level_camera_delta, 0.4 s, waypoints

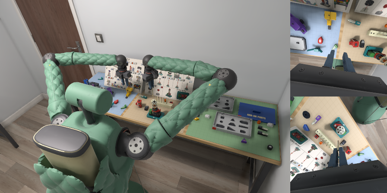R -35 808 1126, 0 100 1, -79 0 -61, 6. L -243 846 1244, 0 100 0, 86 0 -50, 27. Camera 1058, -6 62 78, 99 10 0

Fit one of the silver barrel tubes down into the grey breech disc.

R500514470499507499495 L500501500500500500500
